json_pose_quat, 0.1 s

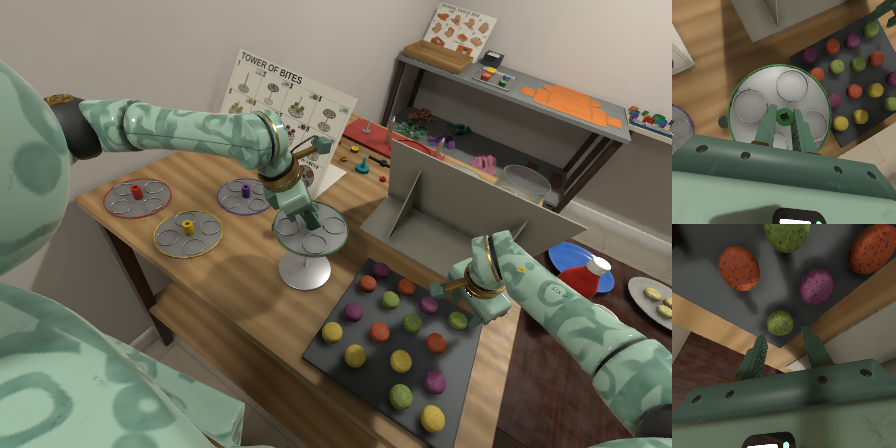R 538 -417 60, 18 -18 -97, 72 70 0, 49. L 525 -58 172, 31 -39 -87, -79 -61 -1, 21. Base. Camera 98 -188 605, 70 13 -70, 34 -93 16
{"right": {"position": [0.538, -0.417, 0.060], "rotation": [0.120, 0.385, 0.914, -0.049], "gripper": 0.049}, "left": {"position": [0.525, -0.058, 0.172], "rotation": [0.109, 0.867, -0.425, 0.235], "gripper": 0.021}, "base": [0.000, 0.000, 0.000]}

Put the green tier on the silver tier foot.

{"left": {"position": [0.525, -0.057, 0.144], "gripper": 0.012}}
